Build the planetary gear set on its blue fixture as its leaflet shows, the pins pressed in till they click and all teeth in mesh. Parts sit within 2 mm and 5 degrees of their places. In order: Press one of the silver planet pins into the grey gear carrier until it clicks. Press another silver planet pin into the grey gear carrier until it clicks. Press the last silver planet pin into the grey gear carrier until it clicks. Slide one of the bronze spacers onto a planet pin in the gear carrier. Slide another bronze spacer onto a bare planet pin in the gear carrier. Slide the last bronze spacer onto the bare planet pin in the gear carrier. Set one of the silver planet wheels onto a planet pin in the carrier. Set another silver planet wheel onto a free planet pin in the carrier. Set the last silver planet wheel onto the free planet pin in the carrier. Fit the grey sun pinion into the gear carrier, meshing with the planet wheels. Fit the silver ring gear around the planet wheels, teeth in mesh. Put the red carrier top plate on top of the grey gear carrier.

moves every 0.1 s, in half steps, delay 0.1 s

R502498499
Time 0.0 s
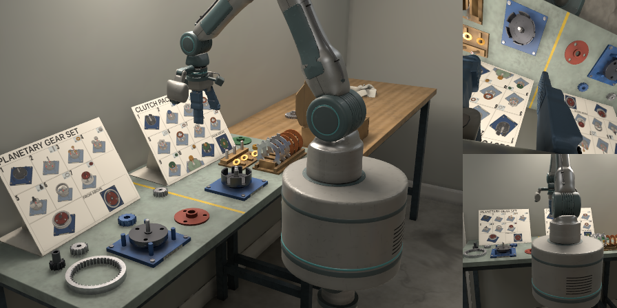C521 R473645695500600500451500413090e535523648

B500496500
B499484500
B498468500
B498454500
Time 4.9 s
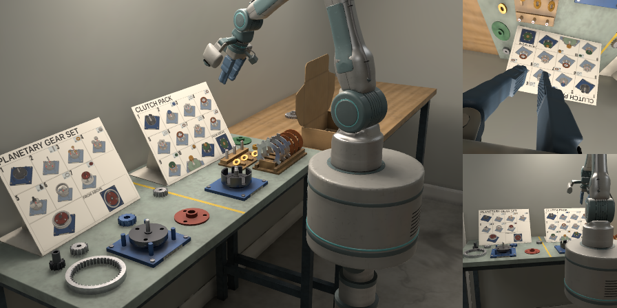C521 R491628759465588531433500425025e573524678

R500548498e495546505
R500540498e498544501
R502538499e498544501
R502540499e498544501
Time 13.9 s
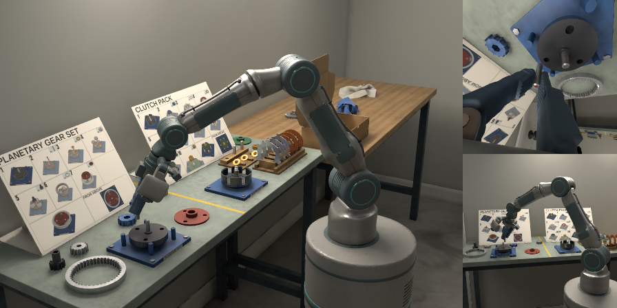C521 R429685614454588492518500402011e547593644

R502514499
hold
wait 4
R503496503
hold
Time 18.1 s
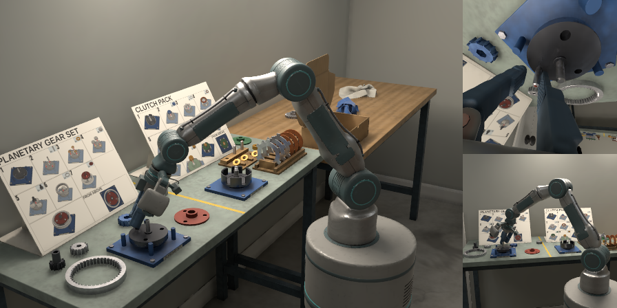C521 R429693612454588491518499402026e543595642

R502472500
R503444503500502500500
R506418508500504500500
R510408525500508500500
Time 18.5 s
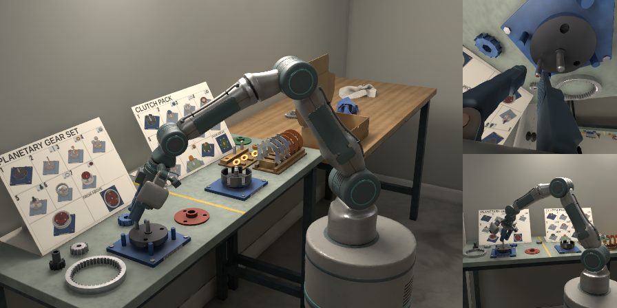C521 R429686612454588491517499402026e545594643

R517412551500514500500
R521432577500518500500
R524456596500518500500
R526480607500520500500
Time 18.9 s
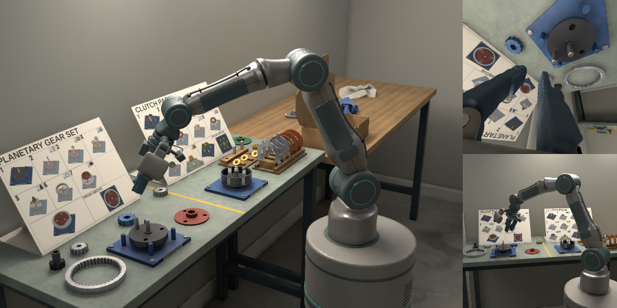C521 R432670624453588496508499400026e553590647

R527496611500522500500
R529506612502524500500
R529510612502526500500
R531512612502528500500
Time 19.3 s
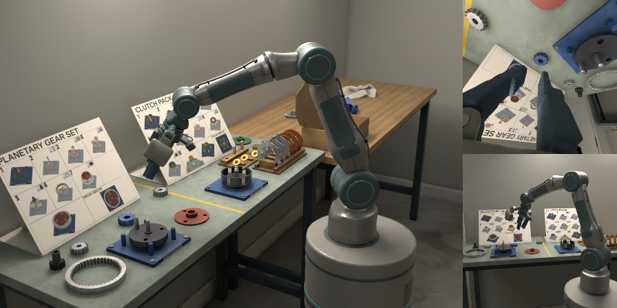C521 R437670647453588503492499400026e559587653

R531512612502528500500
R533512613502528500500
R535510611500530500500
R538510610500530500500
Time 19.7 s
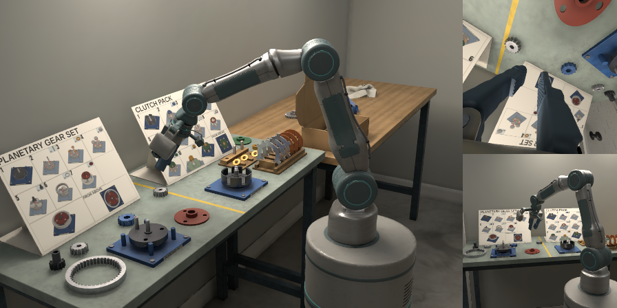C521 R443673670454588512473499404026e564585658

R540510610502530499500
R542510609502530499500
R544512607502530500500
R547512606502530500500
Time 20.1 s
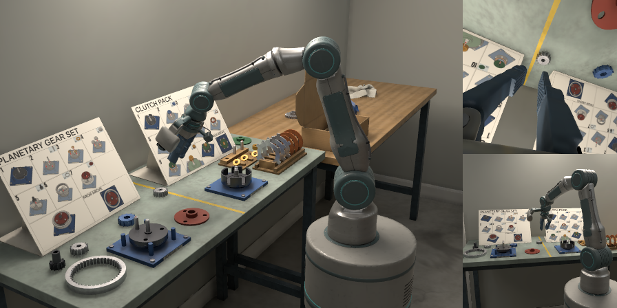C521 R450675690457588520455499411026e566585662

R551510605502532500500
R553510605502532500500
R555510604502530500500
R556512600500528498500
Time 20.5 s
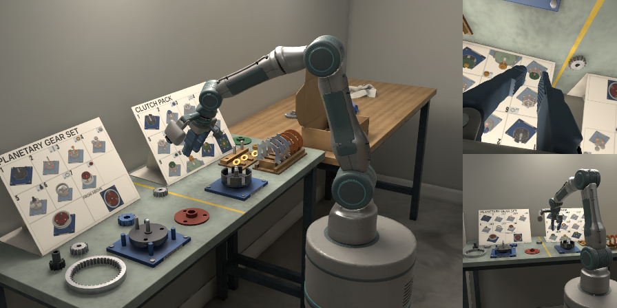C521 R461678715463588530435499424026e568584665

R559512598500528498500
R561512599502528499500
R563512597502526499500
R566510596502524500500
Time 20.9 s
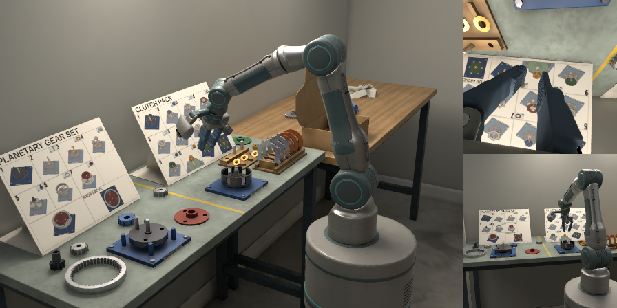C521 R473681735470588537421499438026e569584669

R566510596502524500500
R564510593502522499500
R564512593500520498500
R561512591500518500500
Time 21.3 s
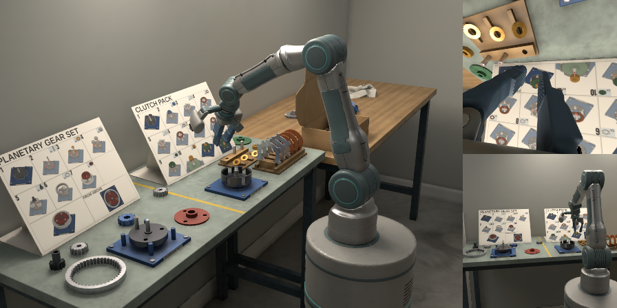C521 R486684755476588541413499451026e570585675

R558512586502516500500
R547512569502512499500
R532512547502506499500
R517506525
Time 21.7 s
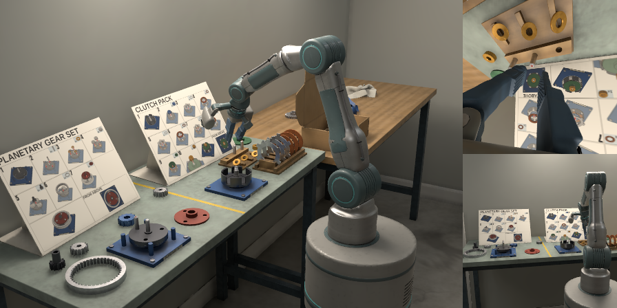C521 R496687771481588543408499460026e569587681

R508500508502502500500
hold
hold
hold
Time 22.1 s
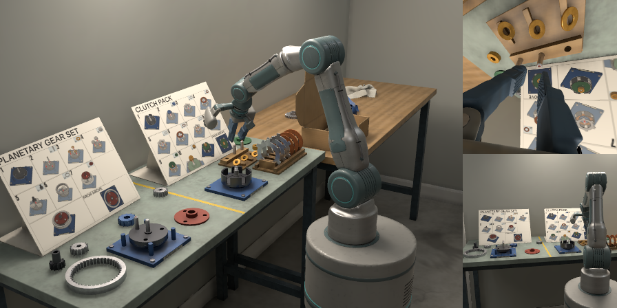C521 R498688774481588544408499461026e569587683

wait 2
R499498496
hold
R499498496
hold
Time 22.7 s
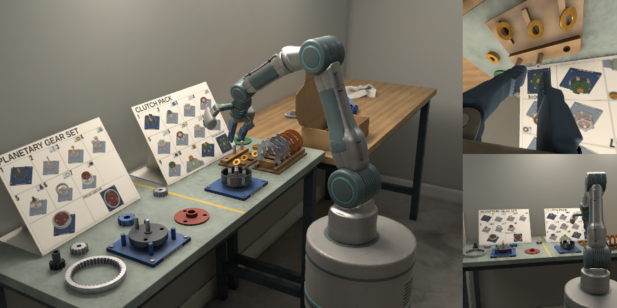C521 R498688773481588544408499461026e569587683

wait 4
R502512499
R502528499
R504540499500500498500
R505542497
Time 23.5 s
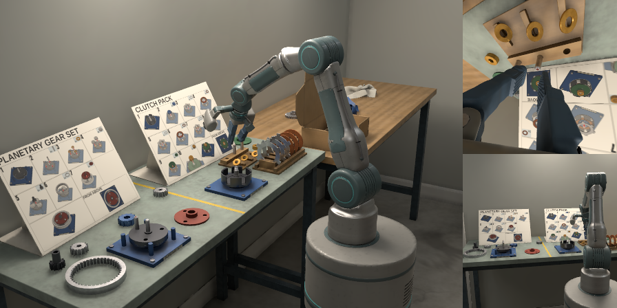C521 R498691773481588544408500461026e568588684

R503534497
R502524499
R502510499
R502502499
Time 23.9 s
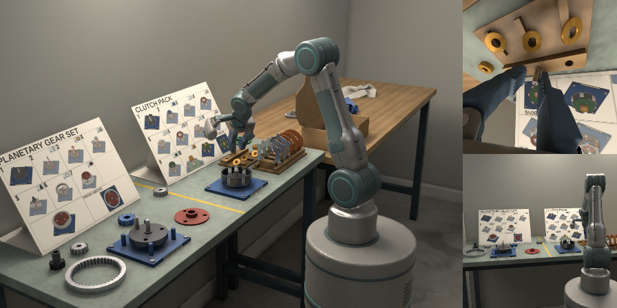C521 R498698773482588544408500461026e566589686

hold
hold
R500496498500500500475
hold
hold
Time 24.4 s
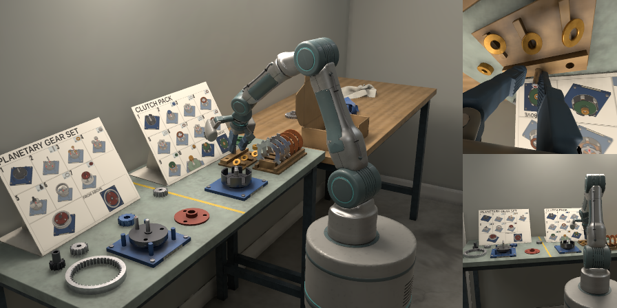C521 R498699773482588544408500461025e566589687

R500498498
hold
hold
R500488498
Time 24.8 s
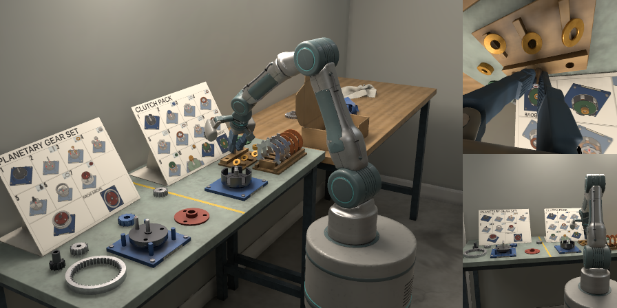C521 R498699773482588544408500461011e566589687

R500470498
R500454492
R498448483500496500500
R489452460500490500500
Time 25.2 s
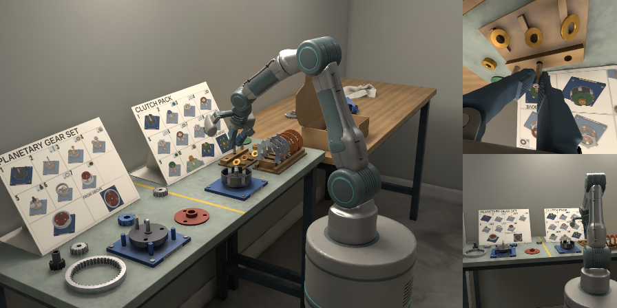C521 R498693773482588544408500461011e567588685

R475458432500482500500
R467468406500476500500
R462478390500470500500
R461484388500466502500
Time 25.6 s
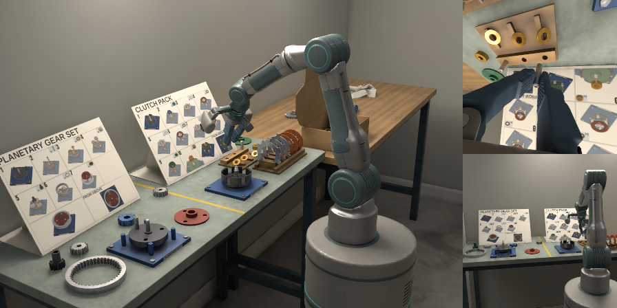C521 R493685758476588542414501449011e572585676

R461486388498462501500
R462488390498460500500
R461490394498458500500
R464492399498460500500
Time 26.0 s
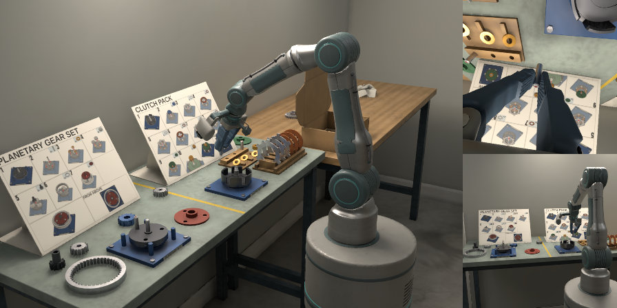C521 R485683735466588534431501428011e578583668

R466490401498460501500
R467490404498460501500
R468490408498458501500
R470490411498458500500
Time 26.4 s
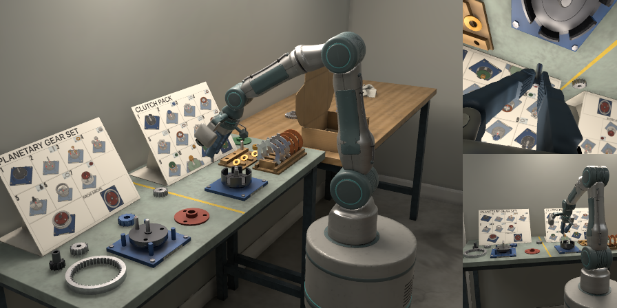C521 R478681716458588523453501412011e582582663

R470490411500460500500
R470490411500460502500
R471492413498460501500
R473492415498460500500
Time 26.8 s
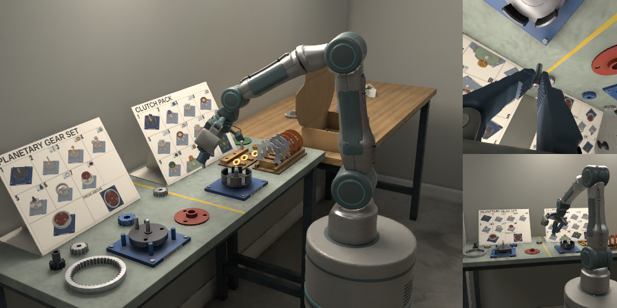C521 R472680698453588510480501402011e583581661

R473492415498460500500
R473490413498458500500
R473490413498458501500
R473490415500460502500
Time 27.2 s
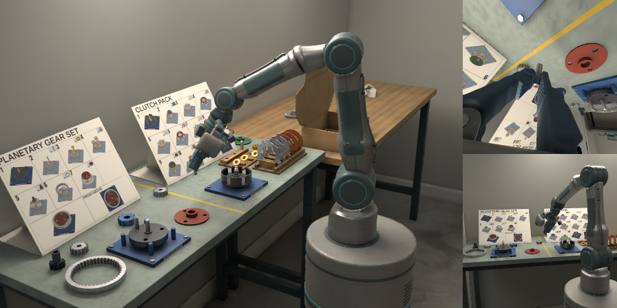C521 R467679682453588498505501400011e581582660

R473490415500460502500
R473490413498460500500
R474490412498460500500
R474490412498460500500
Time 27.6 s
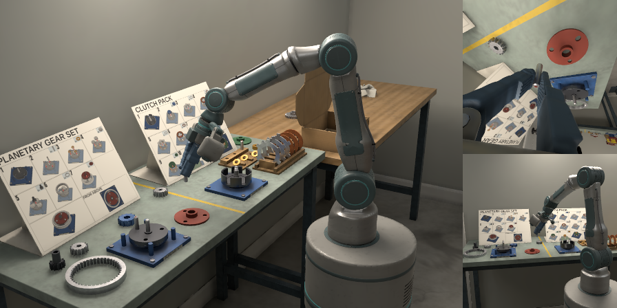C521 R461677665455588485533501405011e577582660

R474490412500460500500
R472488409498460501500
R471488405498460501500
R472488403498460501500
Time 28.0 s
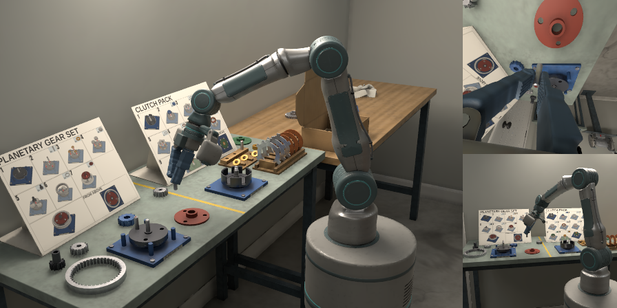C521 R455675644462588472561500421011e570584658

R471488398500460500500
R469488396500462500500
R466488391498462500500
R467490389498464501500
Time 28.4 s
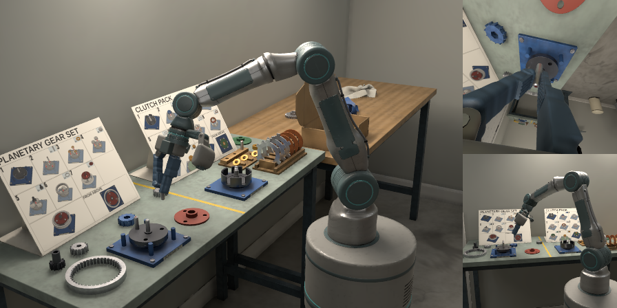C521 R448674622472589463580500440011e559587655

R467496389498468501500
R472504401498472501500
R477516423498478501500
R485532451498488501500
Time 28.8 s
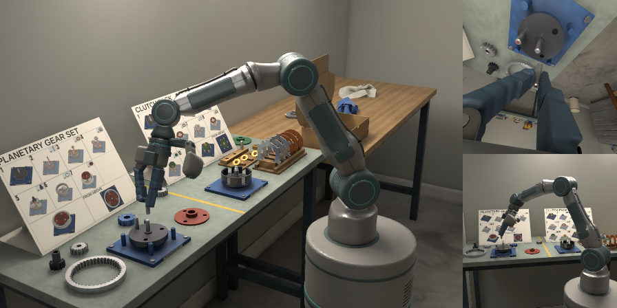C521 R441674601481588457592500460011e546593648

R493550478
R499554496
R503548503500500500500
R503530503
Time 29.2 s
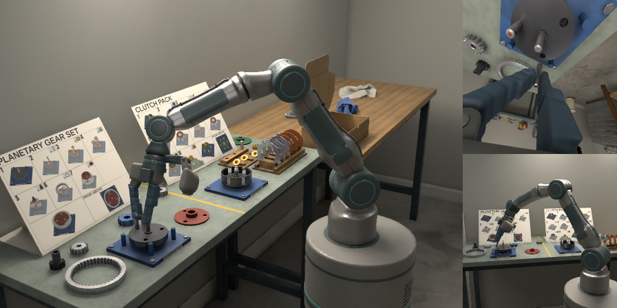C521 R440685596482588456593500463011e541597645

hold
hold
hold
hold
hold
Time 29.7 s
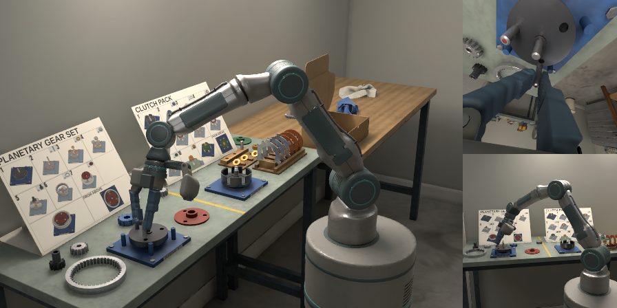C521 R440688596482588456593500463011e539597645

R503496503
hold
R503496503
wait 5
R504504501
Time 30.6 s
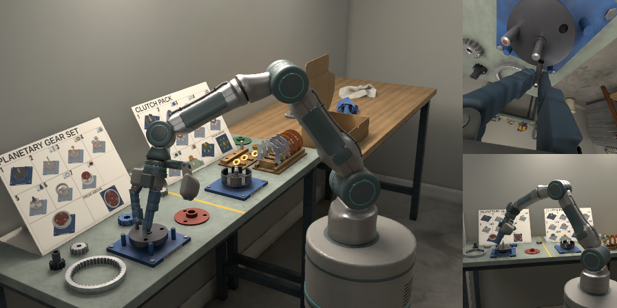C521 R440687596482588456593500463011e540597645

R506510501
R506512501
R504508501
R502506500
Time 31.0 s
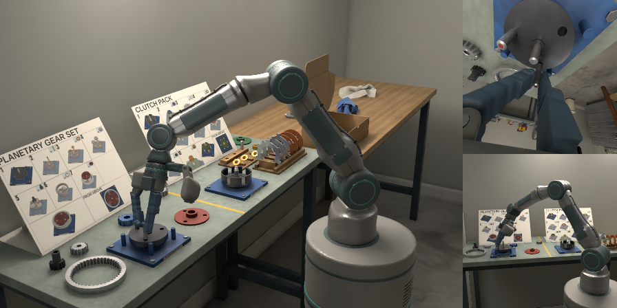C521 R440690597482588456593500463011e539597645

R502506500
R502510500
R502514500
R502516500
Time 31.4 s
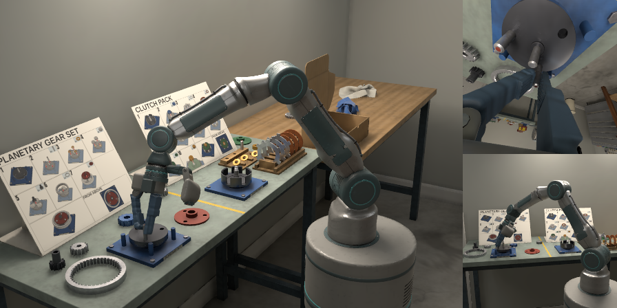C521 R440692597482588456593500463011e539598645

R502516500
R502520500500500498500
R502524500
R502528500
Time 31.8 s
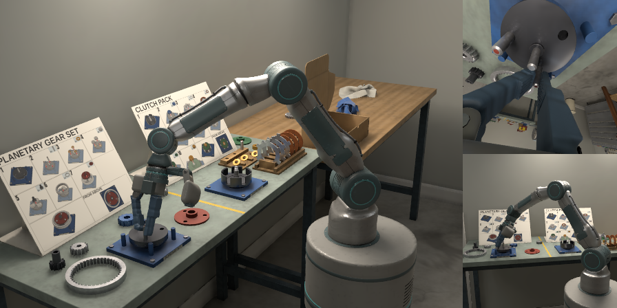C521 R440692597482588456593500463011e538598645

R502528500
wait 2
R504518501
R504512501
R504504501
R504496501
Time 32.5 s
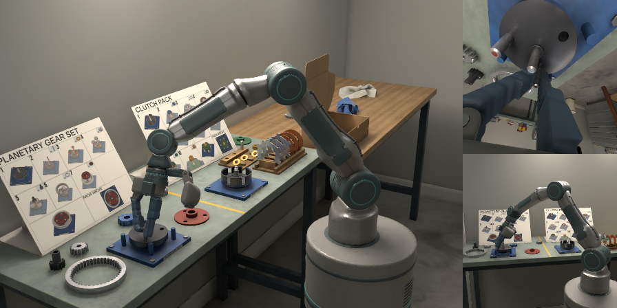C521 R440693597482588455593500463010e538598645

hold
hold
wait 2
R504496501500500500515
hold
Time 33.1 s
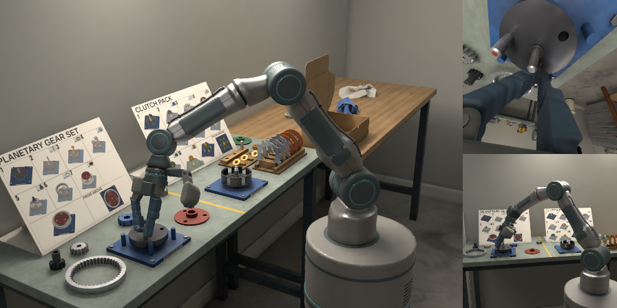C521 R440693597483588456593500463011e538598645

hold
hold
R502486500
R504468501
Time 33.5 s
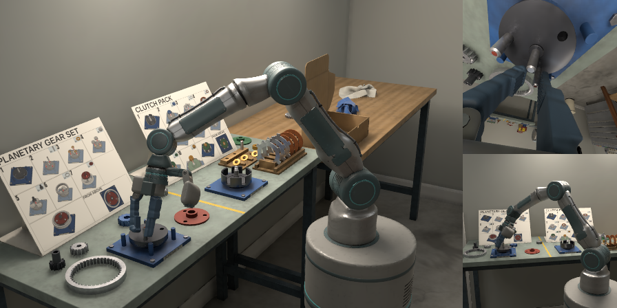C521 R440693597483588456593499463026e538598645

R505442503500502500500
R508416510500508500500
R512406528500518500500
R519410552500524502500
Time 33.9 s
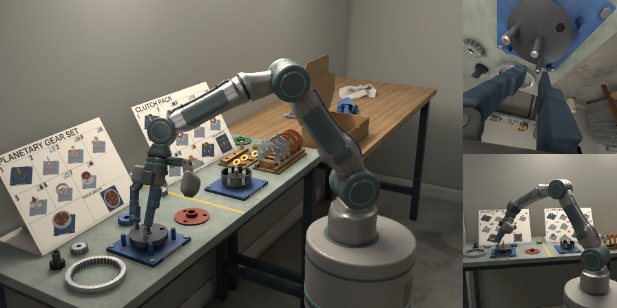C521 R441683597482588456592499461026e542596646

R527434576500528500500
R533458596500532500500
R537482605500534500500
R538496610500536500500
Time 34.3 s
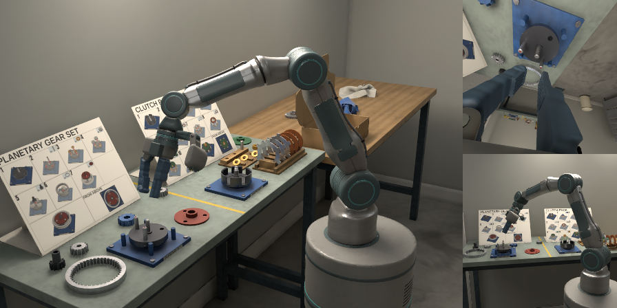C521 R445669611473588460582500443026e555589651

R538506608500538500500
R535510603502540500500
R534510599502540500500
R533510596502538499500
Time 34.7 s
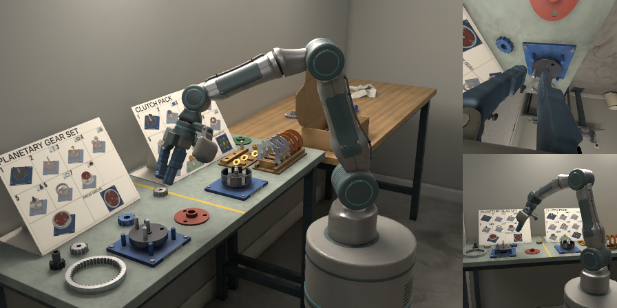C521 R451669631465587467567499426026e568584656

R533508594500538498500
R532508592500540500500
R532508590502540500500
R530508589502540500500
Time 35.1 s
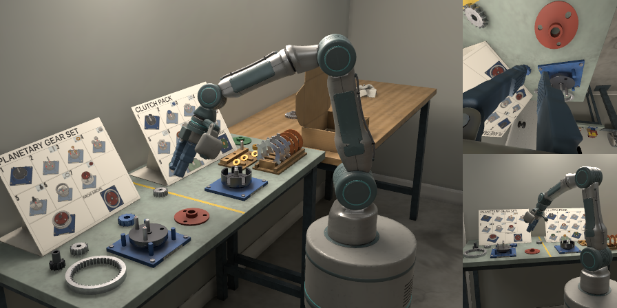C521 R458672653456588479541499409026e577582658

R529508587502538499500
R531508586502538499500
R531508586502540500500
R531506586502540500500
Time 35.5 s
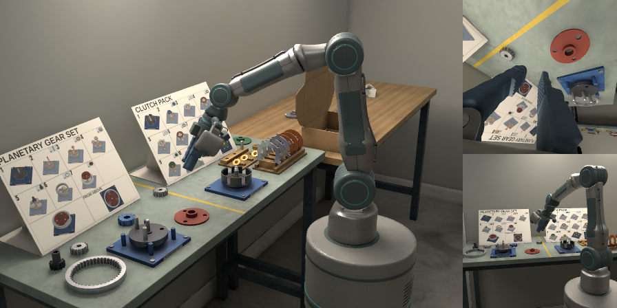C521 R464674671453588492515499401026e582581659

R529508585500540500500
R529506585500540500500
R531508584502540499500
R531506584502540499500
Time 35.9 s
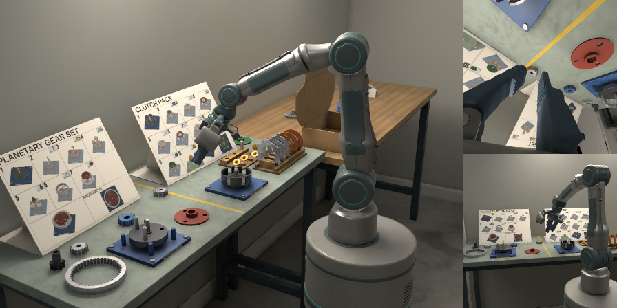C521 R470676689452588505486499401026e585581659

R529508585502540500500
R531508587502540500500
R533508586502538499500
R533506586502538499500
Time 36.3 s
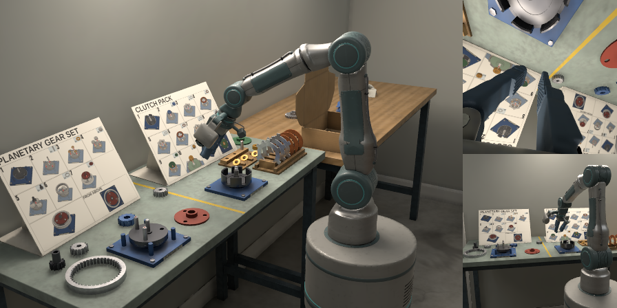C521 R476678706456588519459499409026e585581660

R532506588502540500500
R532506592502540500500
R534508592500540500500
R535508595500540498500
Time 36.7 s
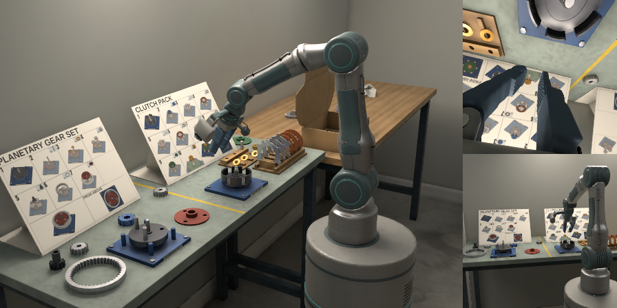C521 R482679725463588530436499423026e583582663

R538508598502540499500
R539508602502540499500
R541510604502540500500
R540508608502538500500
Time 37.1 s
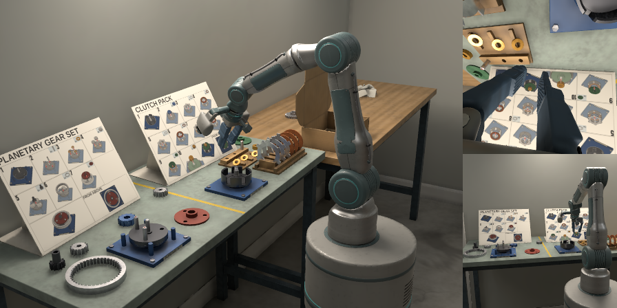C521 R489681742471588538419499441026e577583669

R541508611502536499500
R541510611502534499500
R540512606502532499500
R538512600502526500500
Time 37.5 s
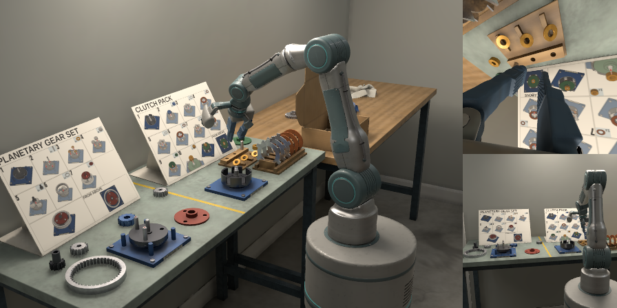C521 R498684767484588545406499467026e571586678

R532512582502520500500
R521510557502512499500
R511506529502506499500
hold
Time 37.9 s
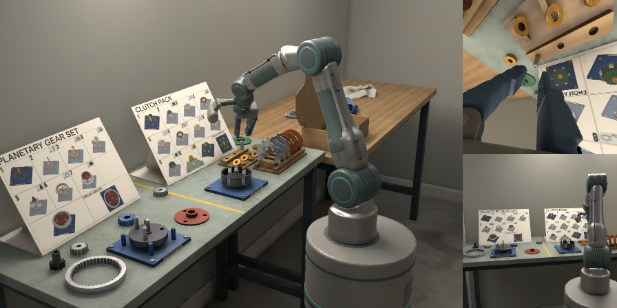C521 R505687784491588547402499482026e567589688

hold
R500496498
hold
hold
R500498498
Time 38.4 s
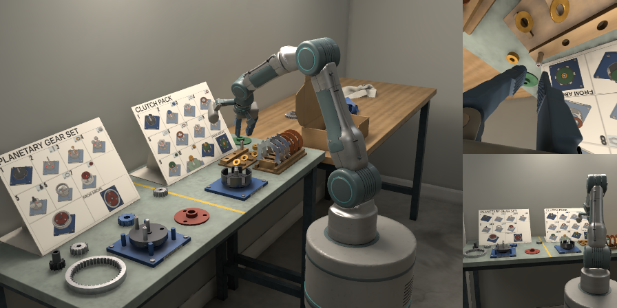C521 R505688786491588547402500482026e567590689

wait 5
R499498494
hold
hold
hold
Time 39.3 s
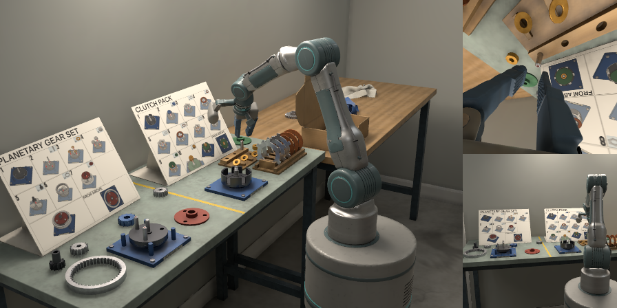C521 R505688786491588547402500482026e567590689

R501512496
R501528494
R503540495
R503542497
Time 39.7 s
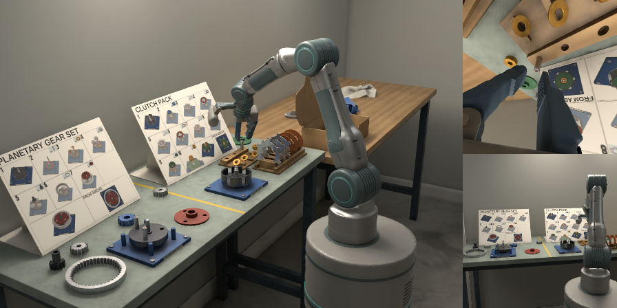C521 R505692785491588547402500482026e566590689

R502534499
R502526499
hold
hold
